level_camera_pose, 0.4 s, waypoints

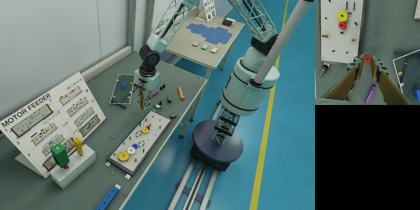R 21 825 874, -1 100 1, -87 -1 49, 21. Base. Camera 1705, 9 68 73, 99 -13 0
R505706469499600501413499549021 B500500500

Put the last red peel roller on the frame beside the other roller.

R515705448500600500413500550018
